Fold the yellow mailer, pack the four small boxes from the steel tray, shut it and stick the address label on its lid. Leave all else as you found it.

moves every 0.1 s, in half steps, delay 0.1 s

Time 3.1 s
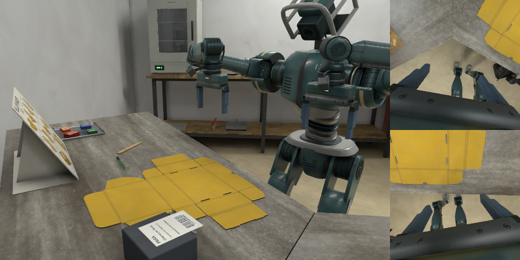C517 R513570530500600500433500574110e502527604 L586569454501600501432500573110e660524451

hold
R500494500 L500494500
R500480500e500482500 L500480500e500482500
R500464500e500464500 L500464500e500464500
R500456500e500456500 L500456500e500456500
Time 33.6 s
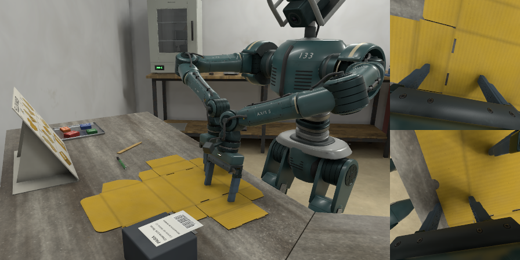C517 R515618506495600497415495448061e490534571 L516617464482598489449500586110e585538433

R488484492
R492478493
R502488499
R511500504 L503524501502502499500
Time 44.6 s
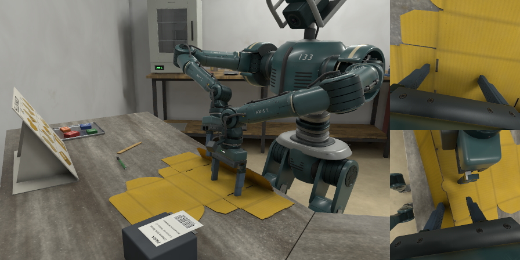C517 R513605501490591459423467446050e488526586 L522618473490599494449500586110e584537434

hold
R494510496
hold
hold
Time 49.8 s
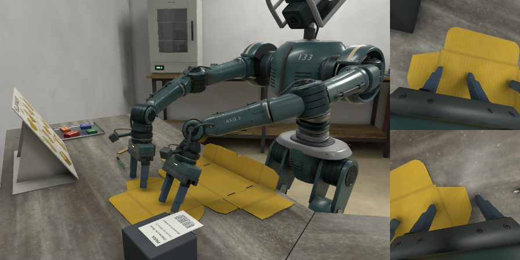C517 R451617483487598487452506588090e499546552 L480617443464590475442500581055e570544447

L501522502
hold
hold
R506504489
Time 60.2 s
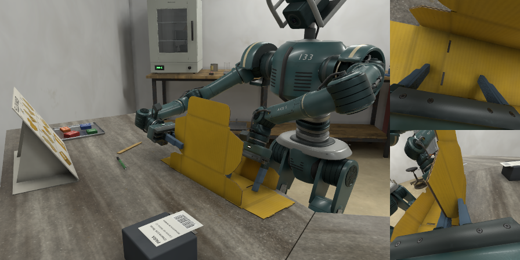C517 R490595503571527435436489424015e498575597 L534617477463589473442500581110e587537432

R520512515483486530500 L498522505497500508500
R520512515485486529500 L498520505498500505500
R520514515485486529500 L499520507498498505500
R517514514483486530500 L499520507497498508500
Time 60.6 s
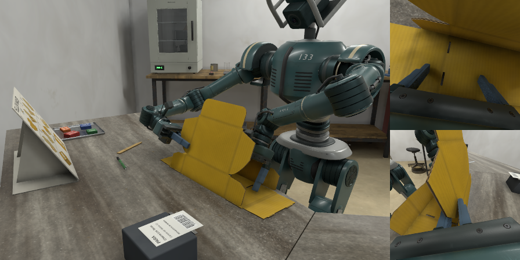C517 R494597507571535439449465421015e499576602 L534617477457585469442501581110e587539433

R517516514483490530500e505500529
R517520514483492530500e508500536
R517522514483492530500e510502535
R517520512484494527500
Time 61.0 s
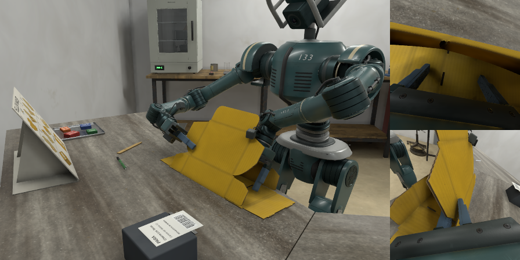C517 R498600510566543439466445424015e500576608 L534616477453581466441501581110e586540433

R510512507490496516500
hold
R503506501
hold
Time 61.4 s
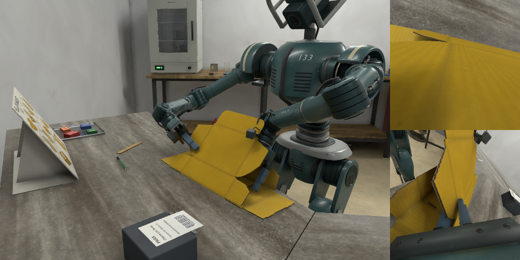C517 R500602512561547436476434429015e502577613 L534616477453581466442501581110e586540433

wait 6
R503504501504498498500
R496498495509502487500
R489490490514506474500
R483486486516508468500
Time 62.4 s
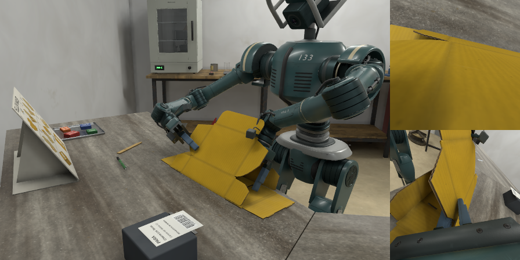C517 R500601511563545437470439426015e502577612 L534616477453581466442501581110e586540433

R483486486516508468500
R482486484516510468500
R480488485515512471503
R480490485515512471500
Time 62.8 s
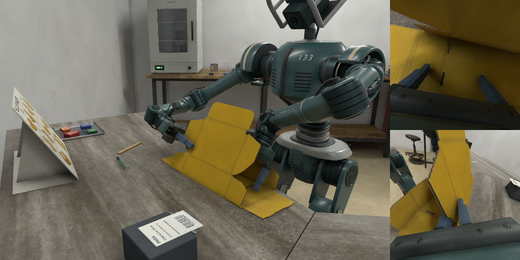C517 R496598508569536437452457423014e500577606 L534616477453581466442501581110e586540433

R480492485515512471500
R480492485516514473500
R479492483518514472504
R480494485518514472500e494492487 L498522505507498492500
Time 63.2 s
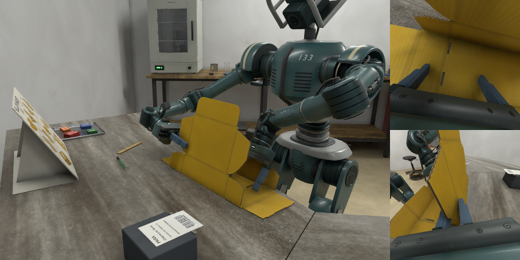C517 R492596505569529434438478425021e499577602 L534616477453582466442501581110e586540433

R481496487518514472509e495492489 L498522505510498489500
R481496487519512474500e495494489 L498522505512498488500
R483498488519512474510e494496487 L500522504512498488500
R483500488520512473500 L500522504510498489500
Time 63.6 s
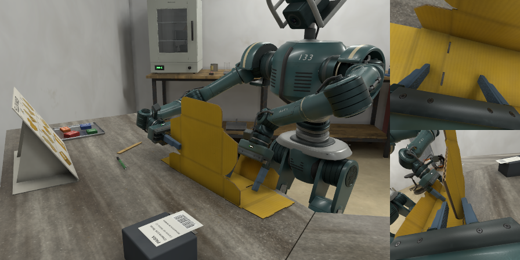C517 R489594502568524431428502430035e498576598 L534617477458585469442501581110e586539433

R480498494520510473506 L498522505510498489500
R464492521515506480500 L500522504512498488500
R444486550509502487505 L500522504510498489500
R435482563508500490500 L500522504507498492500
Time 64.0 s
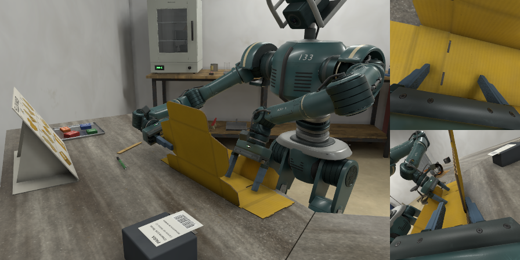C517 R482593505568522430426524437050e497574597 L533617477464590474442500581110e587538432

R437484560510500489495
R457498535518506487500
R477510508526512486491
R489516494528516485500e495488513
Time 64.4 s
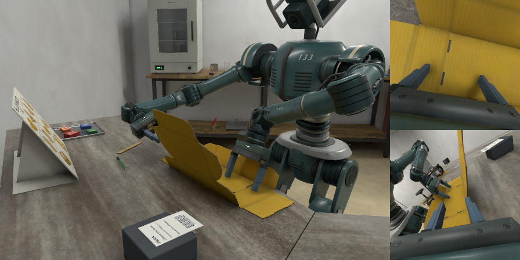C517 R472591515567523430427538443042e495569597 L533617477466590475442500581110e587537432

R490518493530516484495
R489518496530516484500
R489518496531516486495
R489518494531516486500
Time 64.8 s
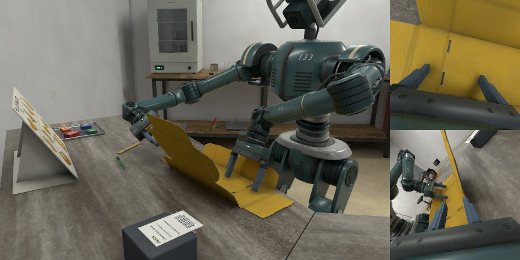C517 R470594514562532428427557462032e494567599 L533617477466590475442500581110e587537432

R489516494530516484496
R489518496530516484500
R488518497530516484495
R488518497530516484500
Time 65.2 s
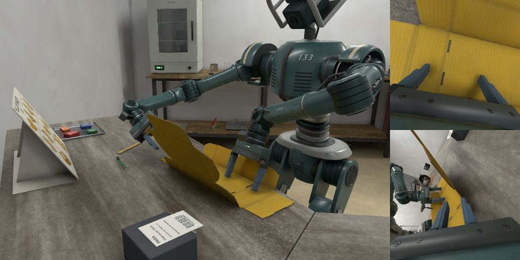C517 R468597513557541429431571486023e493565600 L533617477466590475442500581110e587537432

R490516498530514484496
R490518498531514486500
R489516496529516487495
R489518496530516484500
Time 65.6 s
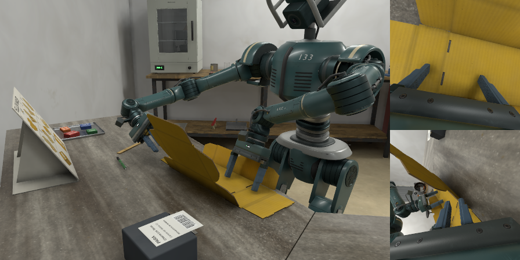C517 R466601513555551433440579511014e492563598 L533617477466590475442500581110e587537432

R490516498530516484496
R490518498531516486500
R490516498530516484500
R490516498530514484500e494482474
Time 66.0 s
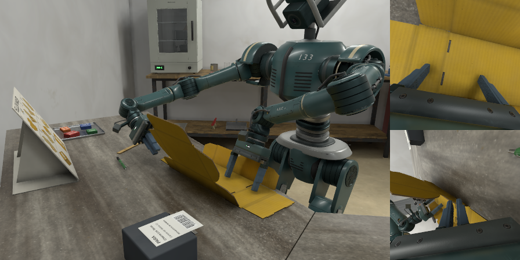C517 R464604512553559439453580537009e491561595 L533617477466590475442500581110e587537432

R490516498528514485491
R490516498529516487500
R491516500529514487500
R493510499517508490500
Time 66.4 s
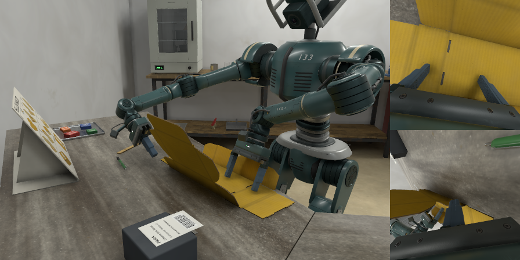C517 R462607512554566447467574559000e490558589 L533617477466590475442501581110e587537432

hold
hold
hold
R518528483
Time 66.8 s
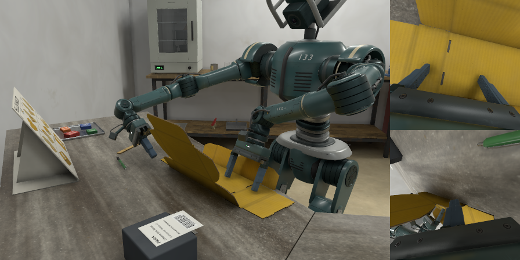C517 R462607512555566449471572563000e490557585 L533617477466590475442500581110e587537432

R540550468
R547544478502500499500
R543526498501502502500
R539506517492502510500
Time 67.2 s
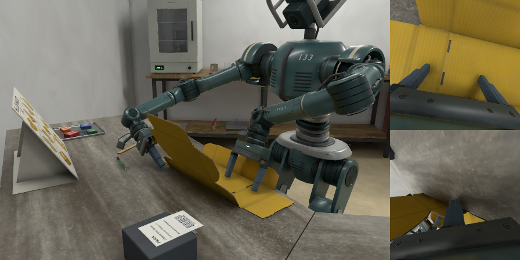C517 R470615508554567449471572563000e491562587 L533617477466591475442500581110e587537432

R537488527484500518500e503494596
R537480523482500524500
R542480509484500527500
R547482496486500531500
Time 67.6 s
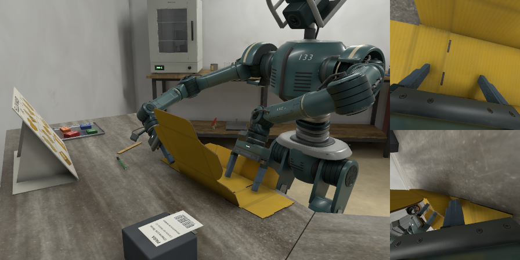C517 R479613512543569442460573556000e492561605 L533617477466590475442500581110e587537432

R550486488488500532500
R552494478496500530500
R551500472505502531500
R542506463513506529500
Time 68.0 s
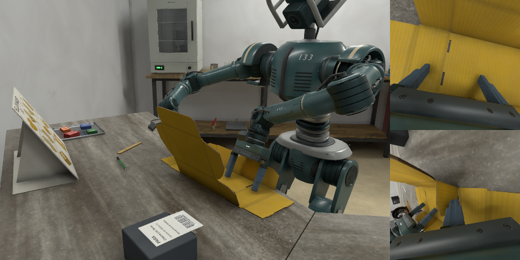C517 R490610509525574438443563553000e494559615 L533617477466590475442500581110e587537432

R531510453519508526500
R513516443521510526500
R499518441520510524500
R494512463513506514500
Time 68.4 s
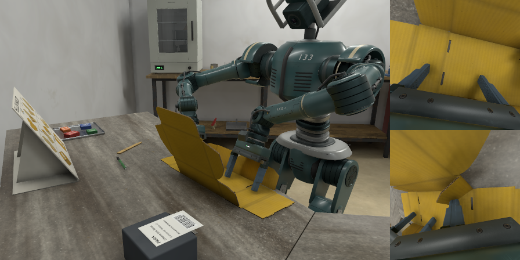C517 R495612498505585448436543564000e491557604 L533617477466590475442500581110e587537432

R496504486504502505500
R496502500
hold
hold
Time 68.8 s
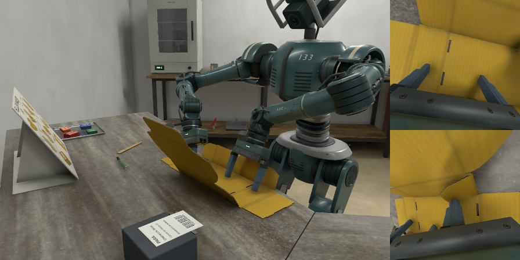C517 R495613495500587451435537566000e490557596 L533617477466590475442500581110e587537432

R499500503499500498500
R503494521493498490500
R505488540485494483500
R499490549482492480500e511494576
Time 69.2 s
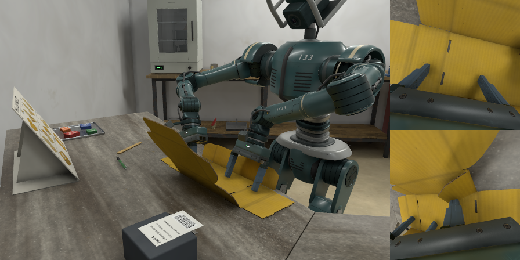C517 R496612498505585448436543564000e490557599 L533617477466590475442500581110e587537432

R489494547484492479500
R474494539484492479500
R460494532485492476500
R453498522491494476500
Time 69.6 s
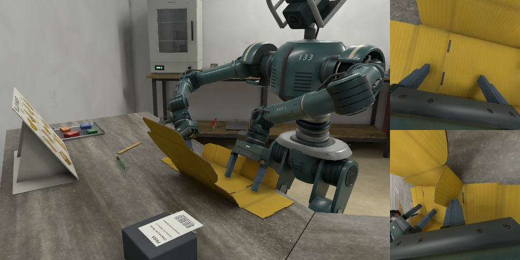C517 R492610508521576438441560554000e493556614 L533617477466590475441500581110e587537432

R457496518497496475500
R478468534501498482500
R499442551504498494500
R525454548515500504500
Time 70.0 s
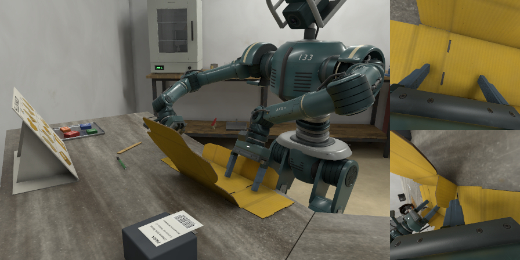C517 R486605515533570437449569551000e494557617 L533617477466591475441500581110e587537432

R541484536527502510500
R545498530532502512500
R543498531534502511500
R543496531534502511500e490472489
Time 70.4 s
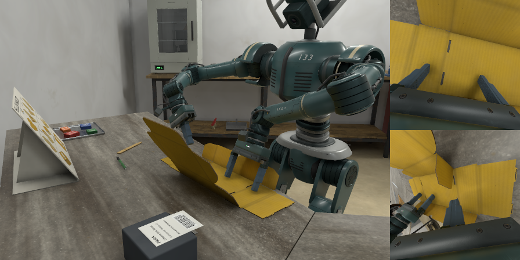C517 R494600523527583452445555563000e495550623 L533617477466590475441500581110e587537432

R546496532534500511500
R544496533532500512500
R544494533532502512500
R543494531534502511500
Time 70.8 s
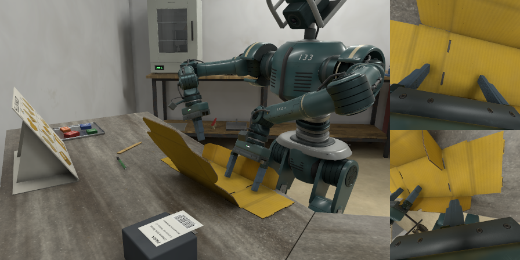C517 R505598530519595473442533575000e493545621 L533617477466590475441500581110e587537432

R546496532531500510500
R550512536520500506500
R552526540
R532522527
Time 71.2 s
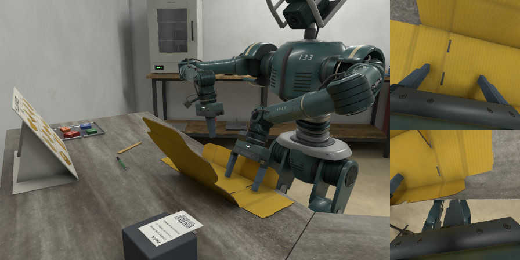C517 R516599538512599491441514580000e491544616 L533617477466590475441500581110e587537432

R510508508
R500502500
hold
R497508499
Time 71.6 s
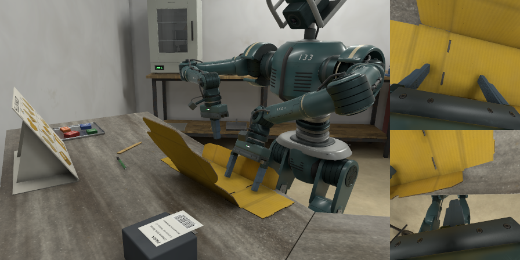C517 R519601540512599491441515580000e492545618 L533617477466590475441500581110e587537432

R494544496
R488574492499500498500e502524495
R463558486497500497500
R437524479494500496500
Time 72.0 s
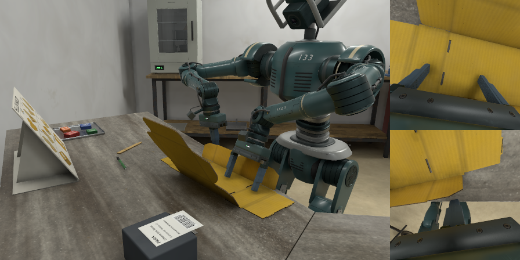C517 R517611540513599491441515580000e492548617 L533617477466590475441500581110e587537432

R432506463490502492500
R444498447483502488500
R467496429481502487500
R491496418483502486500
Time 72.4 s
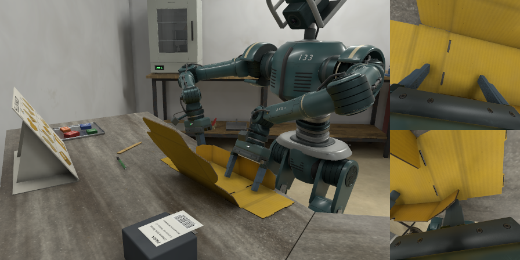C517 R504612530520596481444527578000e492549616 L533617477466590475441500581110e587537432

R514498421491500485500
R530500431501500484500e489510433
R552504450508500483500e492508435
R564506468511500486500
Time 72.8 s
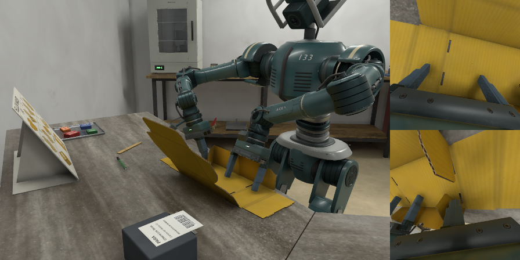C517 R509612514531592478448536577000e490553603 L533617477466590475441500581110e587537432

R544506486507500492500
hold
hold
R498502501
